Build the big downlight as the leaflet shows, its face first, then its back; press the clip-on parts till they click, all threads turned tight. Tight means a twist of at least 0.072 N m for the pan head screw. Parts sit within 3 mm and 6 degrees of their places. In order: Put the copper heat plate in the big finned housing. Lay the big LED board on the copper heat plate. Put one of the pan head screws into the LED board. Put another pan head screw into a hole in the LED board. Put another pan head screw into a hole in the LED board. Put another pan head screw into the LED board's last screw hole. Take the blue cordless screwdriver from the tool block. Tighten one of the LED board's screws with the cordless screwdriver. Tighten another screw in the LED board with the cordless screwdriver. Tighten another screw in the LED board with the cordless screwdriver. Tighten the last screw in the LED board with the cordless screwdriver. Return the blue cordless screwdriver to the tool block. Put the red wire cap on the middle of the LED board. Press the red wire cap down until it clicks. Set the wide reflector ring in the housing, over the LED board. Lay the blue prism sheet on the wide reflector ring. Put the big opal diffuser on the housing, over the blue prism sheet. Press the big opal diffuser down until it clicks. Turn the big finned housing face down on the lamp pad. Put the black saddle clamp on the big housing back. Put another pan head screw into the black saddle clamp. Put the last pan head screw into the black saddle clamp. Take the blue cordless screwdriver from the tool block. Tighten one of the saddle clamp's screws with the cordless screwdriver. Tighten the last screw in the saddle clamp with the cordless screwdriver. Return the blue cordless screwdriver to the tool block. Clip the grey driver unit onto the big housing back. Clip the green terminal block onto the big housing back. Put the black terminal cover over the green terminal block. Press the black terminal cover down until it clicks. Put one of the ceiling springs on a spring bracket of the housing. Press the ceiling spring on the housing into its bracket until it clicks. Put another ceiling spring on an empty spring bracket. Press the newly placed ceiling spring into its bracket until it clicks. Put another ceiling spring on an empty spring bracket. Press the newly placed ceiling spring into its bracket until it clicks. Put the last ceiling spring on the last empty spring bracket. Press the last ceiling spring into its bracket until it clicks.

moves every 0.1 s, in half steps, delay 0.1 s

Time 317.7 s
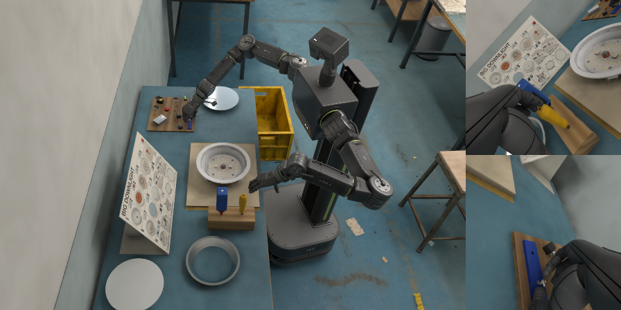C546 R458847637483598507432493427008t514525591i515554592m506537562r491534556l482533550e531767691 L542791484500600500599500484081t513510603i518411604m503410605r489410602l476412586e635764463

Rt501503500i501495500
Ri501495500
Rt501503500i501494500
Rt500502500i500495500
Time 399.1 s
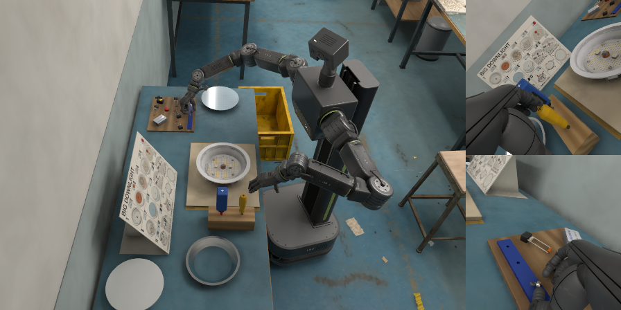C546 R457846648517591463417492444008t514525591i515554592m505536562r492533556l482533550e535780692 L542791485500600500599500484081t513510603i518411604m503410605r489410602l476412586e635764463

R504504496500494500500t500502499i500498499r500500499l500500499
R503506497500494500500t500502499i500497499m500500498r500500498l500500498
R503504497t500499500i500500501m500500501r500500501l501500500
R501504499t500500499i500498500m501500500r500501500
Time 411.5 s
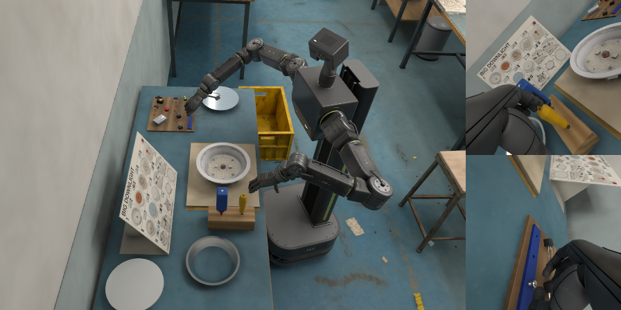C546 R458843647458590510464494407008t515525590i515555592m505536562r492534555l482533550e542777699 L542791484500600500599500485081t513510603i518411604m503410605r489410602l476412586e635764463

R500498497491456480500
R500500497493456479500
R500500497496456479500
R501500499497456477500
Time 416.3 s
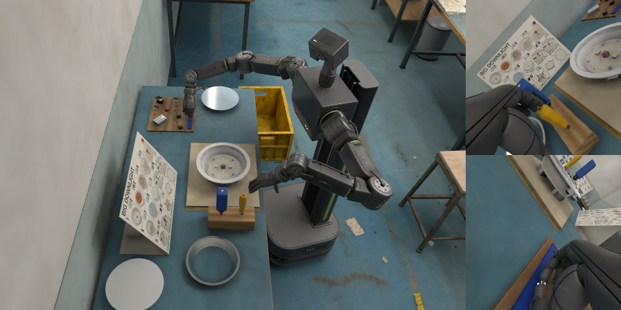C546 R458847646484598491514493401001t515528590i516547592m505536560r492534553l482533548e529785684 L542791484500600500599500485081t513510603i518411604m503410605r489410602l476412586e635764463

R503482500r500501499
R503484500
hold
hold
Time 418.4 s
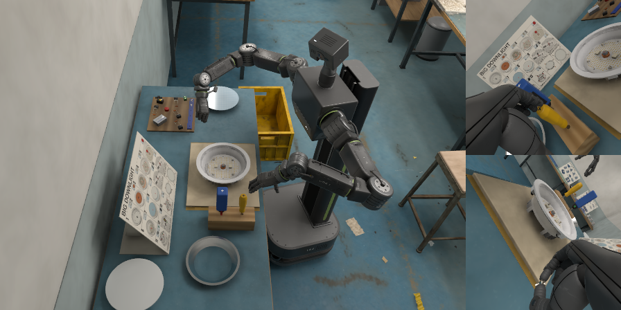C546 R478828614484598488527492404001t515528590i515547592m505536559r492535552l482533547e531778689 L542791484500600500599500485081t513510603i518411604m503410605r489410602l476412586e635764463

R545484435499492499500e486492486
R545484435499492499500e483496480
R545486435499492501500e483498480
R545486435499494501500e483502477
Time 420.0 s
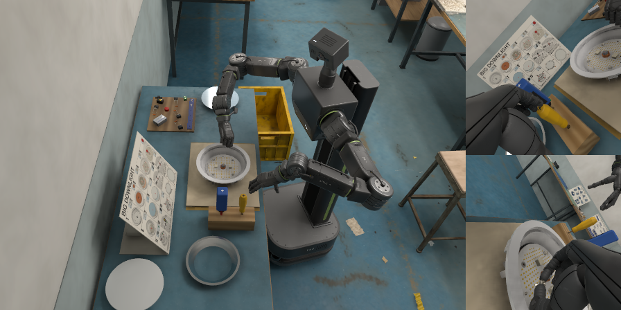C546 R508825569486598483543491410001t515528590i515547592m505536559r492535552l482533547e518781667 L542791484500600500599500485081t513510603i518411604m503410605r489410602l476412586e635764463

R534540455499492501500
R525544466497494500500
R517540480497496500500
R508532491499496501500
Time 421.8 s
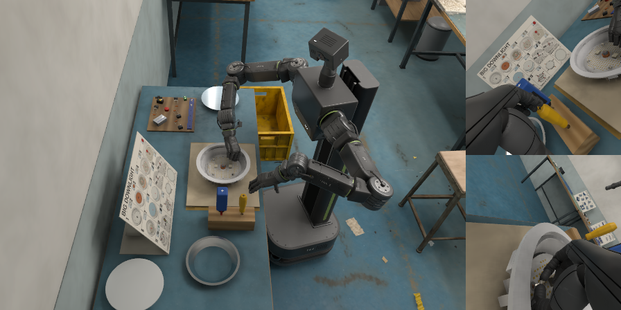C546 R513836560486597481548490413001t515528590i515547592m505536559r492535552l482533547e518787660 L542791484500600500599500485081t513510603i518411604m503410605r489410602l476412586e635764463

R501502501
R501502501
R501502501
R501502501
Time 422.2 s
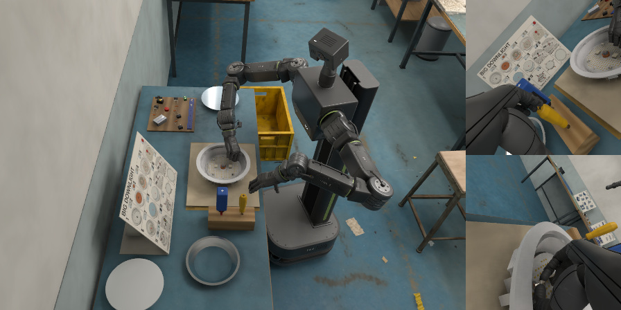C546 R513836560486597481548490413001t515528590i515547592m505536559r492535552l482533547e518787660 L542791484500600500599500484081t513510603i518411604m503410605r489410602l476412586e635764463

R503504503
hold
R501504504
R500502503
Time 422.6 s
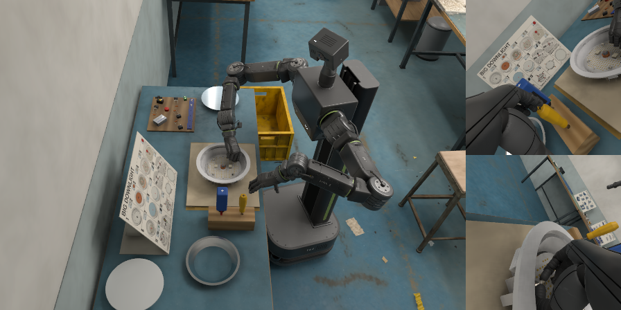C546 R513837560486597481548490413001t515528590i515547592m505536559r492535552l482533547e518787660 L542791484500600500599500485081t513510603i518411604m503410605r489410602l476412586e635764463

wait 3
R501500501
R501500501499500499500
R501502501
R501500501
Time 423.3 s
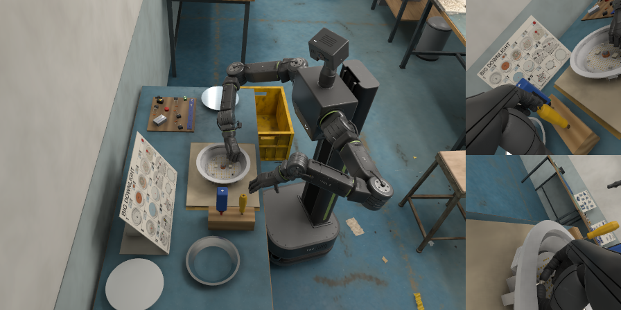C546 R513837560487597481548490413001t515528590i515547592m505536559r492535552l482533547e518788660 L542791484500600500599500485081t513510603i518411604m503410605r489410602l476412586e635764463

hold
hold
R501500501
R501502501t499501500
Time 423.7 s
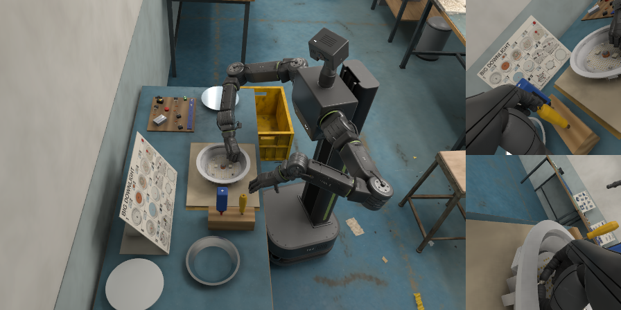C546 R513838560487597481548489413001t515528590i515547592m505536559r492535552l482533547e518788660 L542791484500600500599500485081t513510603i518411604m503410605r489410602l476412586e635764463

Rt500501500i500499500
R501502504t500499500i500501500
Rt501498500i500502500
Ri500502500
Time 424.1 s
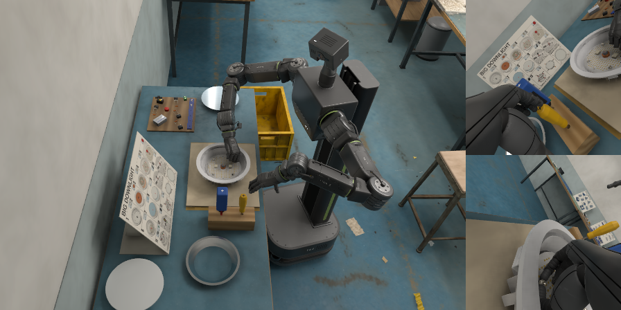C546 R513838560487597481548489413001t515528590i515547592m505536559r492535552l482533547e518788660 L542791484500600500599500485081t513510603i518411604m503410605r489410602l476412586e635764463

Rt500497500i499503500
R501500501t500496500i499503500
Rt500495501i499503500
Rt500496501
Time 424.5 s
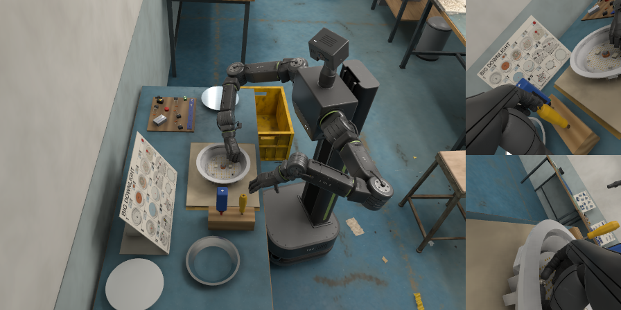C546 R513838560487597481548490413005t515526589i515550592m505536559r492535552l482533547e518788660 L542791484500600500599500485081t513510603i518411604m503410605r489410602l476412586e635764463

hold
Rt500497501
R500498503
R500494503i500499500
R500488503
R501484501t500500501i500500499
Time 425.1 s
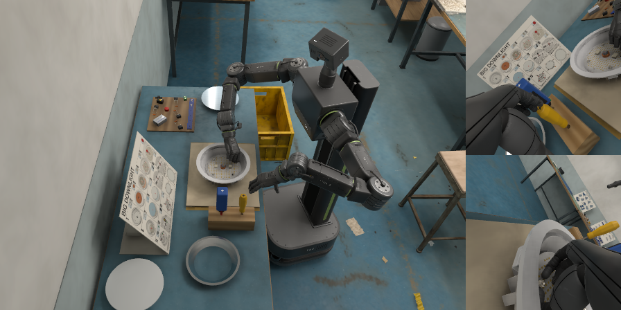C546 R513838560487597481548490413009t515522590i515551592m505536559r492535552l482533547e518788660 L542791484500600500599500484081t513510603i518411604m503410605r489410602l476412586e635764463

R501480501t500503500i500502500m500500502r500500501l500500501
R503478503t500504500i500502500r500500502
R503482503r500499502
Rt500502500m500501501r500500502l500500502
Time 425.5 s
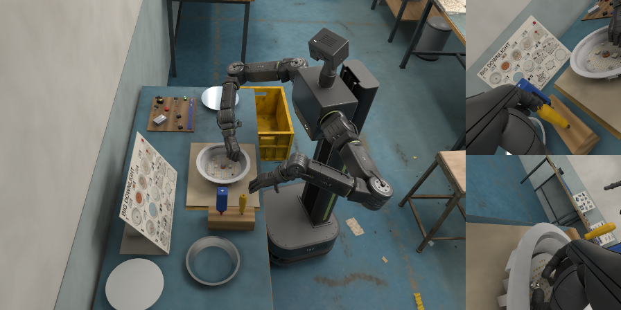C546 R513834560487597481548490413007t515524591i515553592m505536561r492534554l482533548e518786661 L542791484500600500599500484081t513510603i518411604m503410605r489410602l476412586e635764463

hold
Rm500500501r500500501
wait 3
Li501500500r500507501l500501501
Lm501500500r500532497l501517506
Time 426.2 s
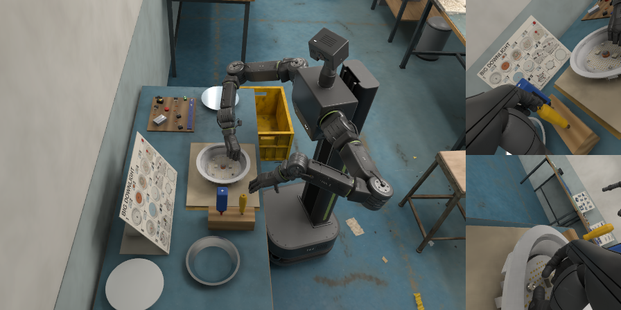C546 R513834560487597481548489413006t515526591i515553592m505536562r492534555l482533550e517786661 L542791484500600500599500485081t513510603i518411604m503410605r489411602l476412586e635764463

Li502500500m502500500r501553476l505544499
Lr502546458l506553476
Lr502525460l504536460
Lr500504477
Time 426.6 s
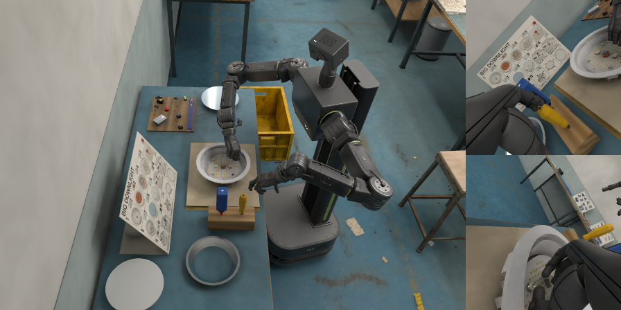C546 R513834560487597481548489413006t515526591i515553592m505536562r492534555l482533550e517786661 L542791484500600500599500485081t513510603i520411604m505410605r491466565l482468567e635764463

Lr500500494l500499485
Lr500500496l500499495
R500488503500508500500 L492492503500498500500t500495501i500508501m500506500
R500468506503522497500 L476482501500494500500t500489501i500514501m500511500
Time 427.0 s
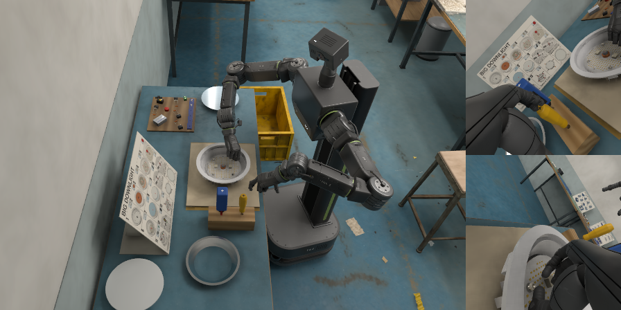C546 R513833560487597481548490413006t515526591i515553592m505536562r492534555l482533550e517786661 L542791484500600500599500485081t513510604i520413605m505412605r491467557l482467551e635764463

R497442520506536497500e496458524 L448474502500490500500t500489501m500512500
R493420538506544494500e500444542 L418472500500484500500t500494500i500504500m500505500
R487410564506546494500 L390476500499480501500t500495500i500502500m500505500
R483412588504546493500 L373482500499476501500t500495500i500503500m500502500r500500499
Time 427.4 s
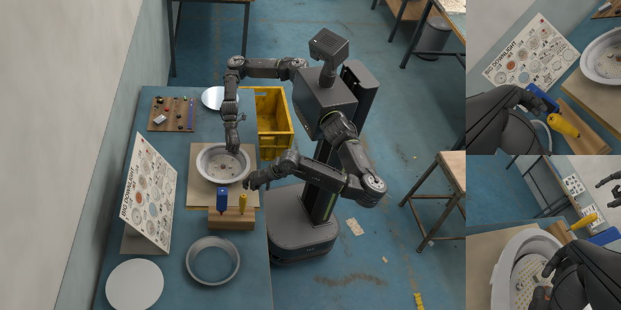C546 R512822566486598487526491404006t515526591i515553592m505536562r492534555l482533550e518778667 L530787484501600501600499492063t513499604i520424605m505422605r491467556l482467550e623756462

R479422606504546493500 L370490500499476501500t500482500i500510500m500509499r500500498l501500498
R478432616504546493500 L377496502499478501500t500496500i500501500m500502500r500500499l501500500e381444520
R475440622504544493500 L398504500500482503500t500503500i500498500e402460521
R476448626504544493500 L426512500499486504500t500508500i500495500r500500501
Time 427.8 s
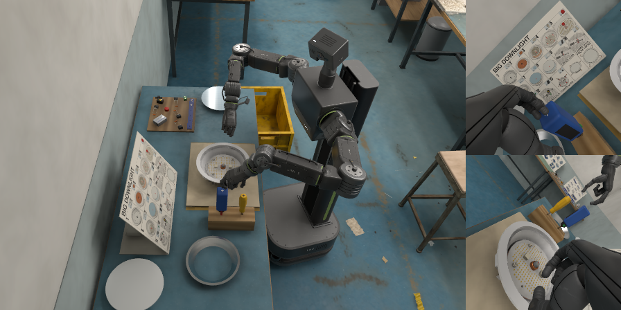C546 R508810584486599493499493400006t515526591i515553592m505536562r492534555l482533550e525771684 L509786484501600501600498505051t513491605i520428606m505427605r492467555l482467550e604746464

R475452627503546492500 L456514501499490504500
R475458630504546490500
R473460632504546490500 L494504500
R473464632503544492500
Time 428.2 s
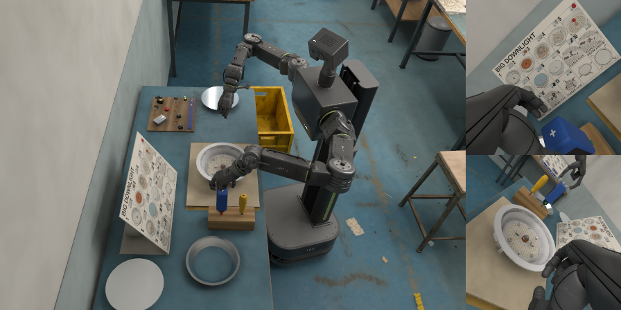C546 R504802606490599497473495404006t515526591i515553592m505536562r492534555l482533550e540766699 L503788484500600500600500509057t513496605i520426606m505426605r492467556l482467550e599745465

R472464633503546492500
R472464633501546493500
R473466629500546492500
R476466617500546492500
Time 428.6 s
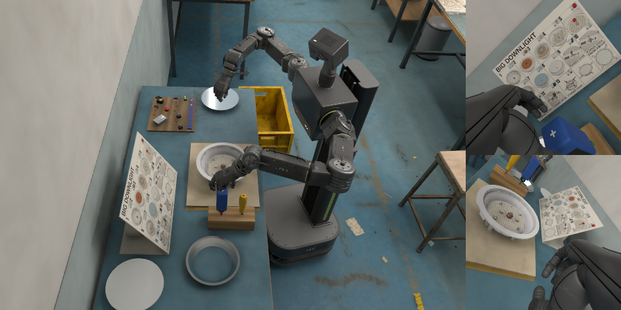C546 R499796628494600500448497415006t515526591i515553592m505536562r492534555l482533550e555763709 L503788484500600500600500509057t513496605i520425606m505426605r492467556l482467550e599745465

R480470599500546492500
R485474575500546492500
R492482548499538493500
R496490524
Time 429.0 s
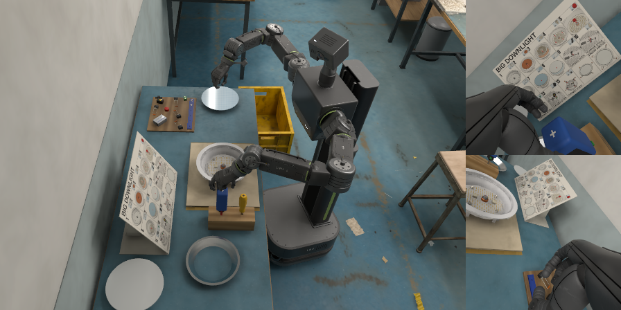C546 R496792642499600499428499431006t515526591i515553592m505536562r492534555l482533550e563761712 L503788484500600500600500509057t513496605i520425606m505426605r492467556l482467550e599745465

R499496510501510499500
hold
hold
hold
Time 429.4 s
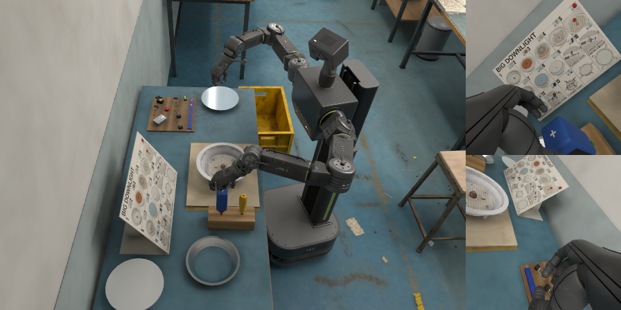C546 R496792643500600500425500434006t515526591i515553592m505536562r492534555l482533550e564761712 L503788484500600500600500509057t513496605i520425606m505426605r492467556l482467550e599745465

hold
hold
R504500499
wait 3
R501498499
Rt500498503i499504504m500500503
Rt500488511i500515512m499504519
R503498500t499476514i502527513m499523537
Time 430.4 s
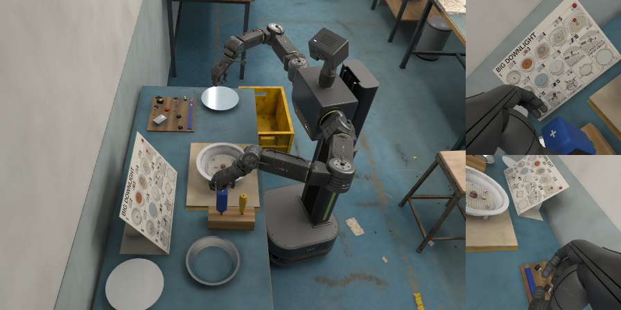C546 R496792643500600500425500434008t515525592i514555595m505536564r492534555l482533550e563761712 L503788484500600500600500509057t513496605i520425606m505426605r492467556l482467550e599745465

Rt499471510i504529507m499544538
Rt499475503i505520501m501548524
Rt499486498i504510498m501532506
Rt499493498m501516500
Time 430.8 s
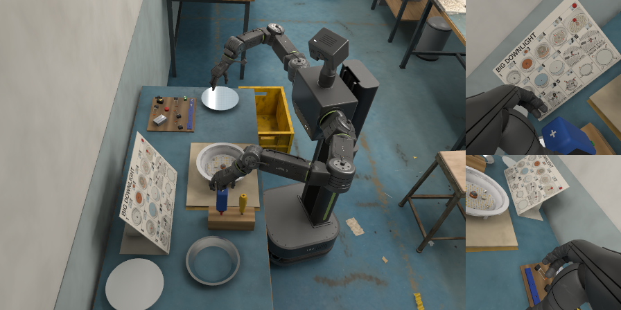C546 R496792643500600500425500434078t514493605i518588605m505580606r492534555l482533550e564761712 L503788484500600500600500509057t513496605i520425606m505426605r492467556l482467550e599745465

Rt499498499
L503502500
L500516497500506500500
L499532496500512500500
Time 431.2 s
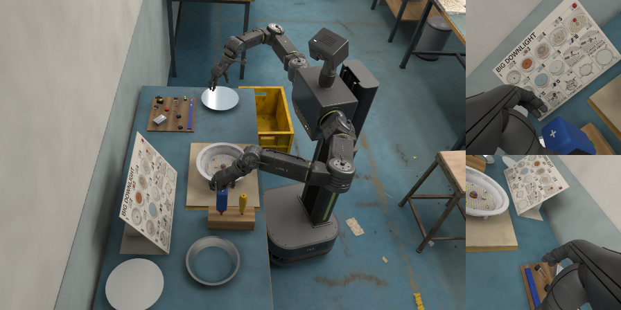C546 R496792643500600500425500434081t513490603i520586605m505590606r492534555l482533550e564761712 L503789484500600500600500509057t513496605i520425606m505426605r492467556l482467550e599745465

L497544494500514500500
L499552496500512500500
L500554497500508500500
L500554500
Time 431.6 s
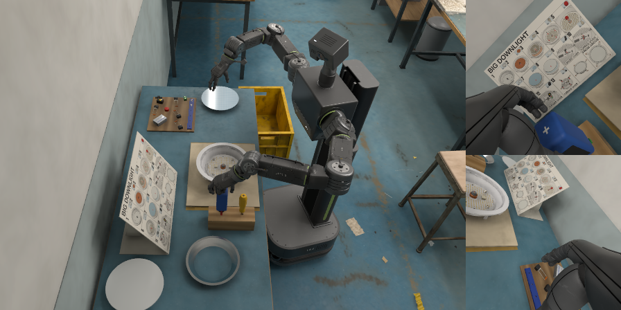C546 R496792643500600500425500434081t513490603i520586605m505590606r492534555l482533550e564761712 L502796483500600500600500502057t513496605i520425605m505426605r492467556l482467550e598748465

L501538501
hold
hold
Lt500498500i500502500m500503500
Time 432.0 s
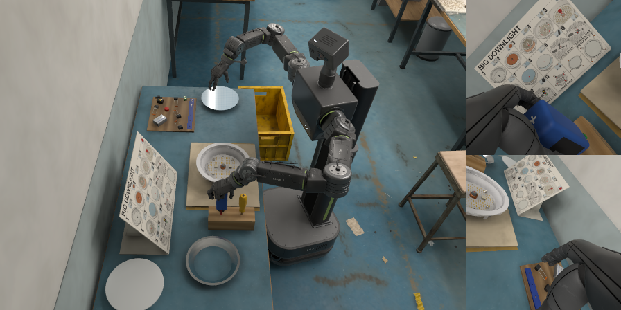C546 R496792643500600500425500434081t513490603i520586605m505590606r492534555l482533550e564761712 L502802483500600500600500501057t513496605i520425605m505426605r492467556l482467550e598750464

Lt500493500i500508500m500508500
Lt500489500i500511500m500512500
Lt500490500i500511500m500512500
Lt500490500i500512500m500512500
